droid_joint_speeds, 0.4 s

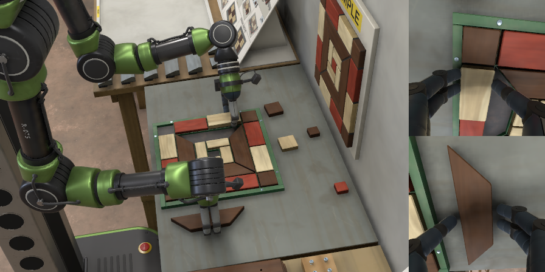R joints 13 -13 114 41 -107 86, 368 -216 19, -1 0 -100, 2 -100 0, 55, tips 0 -37 145, 12 36 146, -12 35 147. L joints -4 3 98 40 -96 101, 483 120 29, 0 0 -100, 0 -100 0, 40, tips 0 28 145, 12 -29 146, -12 -29 146. Torso joints 649. Base. Camera 323 -1066 1107, 5 72 -69, 99 -14 -8

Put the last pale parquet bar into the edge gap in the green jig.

[0.00, 0.00, 0.00, 0.00, 0.00, 0.00, 0.65, 0.000, 0.013, 0.000, 0.000, -0.016, 0.000, 0.000, -0.018, 0.000, 0.00, 0.00, 0.00, 0.00, 0.00, 0.00, 0.67, 0.000, 0.028, 0.006, 0.000, -0.023, 0.004, 0.000, -0.023, 0.005, 0.000, 0.000, 0.000, 0.000]
